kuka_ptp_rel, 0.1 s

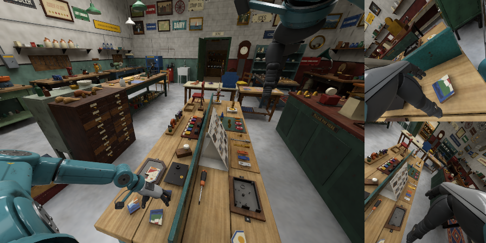R joints 118 -7 -60 59 62 -110 58, 484 46 589, 0 0 -100, 100 0 0, 96, tips 15 -12 123, 21 106 124, 4 106 125. L joints 3 80 -40 113 82 -25 -30, 324 334 60, 0 0 -100, -66 75 0, 91, tips 15 6 124, 21 -100 126, 4 -100 125. Torso joints 438. Base. Camera 108 50 663, 74 48 -47, 55 -84 0

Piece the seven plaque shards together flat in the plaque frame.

L: PTP_REL {A1 -0.09, A2 -0.15, A3 -0.07, A4 0.09, A5 -0.57, A6 0.07, A7 0.43}
L: GRIP(89.5)
L: SET_thumb({thumb_x 0.0, thumb_y -2.4, thumb_z 0.0})
L: SET_index({index_x 0.0, index_y 2.0, index_z 0.0})
L: SET_middle({middle_x 0.0, middle_y 2.6, middle_z 0.0})
